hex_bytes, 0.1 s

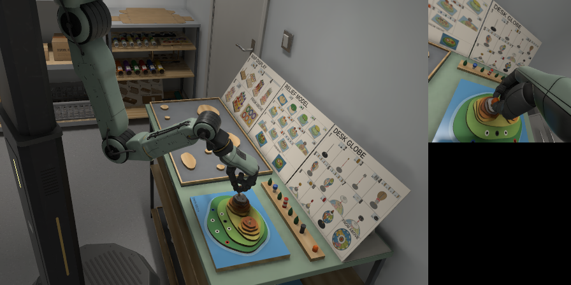R 150 772 953, 0 100 0, 100 0 -5, 0, tips 20 45 148, 31 73 151, 8 54 146, -14 52 68. Base. Camera 904, 5 54 84, 100 -8 0

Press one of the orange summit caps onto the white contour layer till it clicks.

7EF7EF819800800800FF6800800800800800800800800800800800800800800800
